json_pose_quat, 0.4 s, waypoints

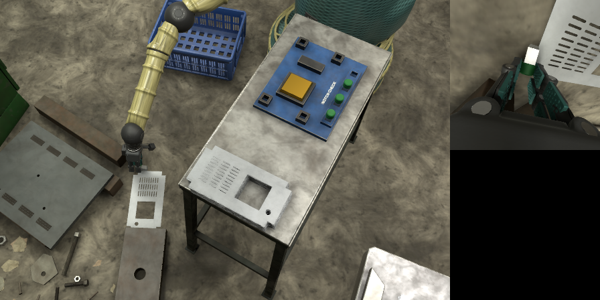R 1014 -183 32, 19 1 -98, 70 70 14, 23. Base. Camera 1239 674 1721, -29 -34 -89, -73 68 -2
{"arm": {"position": [1.014, -0.183, 0.032], "rotation": [0.088, 0.386, 0.917, 0.041], "gripper": 0.023}, "base": [0.000, 0.000, 0.000]}

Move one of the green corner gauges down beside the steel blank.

{"arm": {"position": [1.005, -0.185, 0.045], "rotation": [0.133, 0.483, 0.856, 0.127], "gripper": 0.000}}
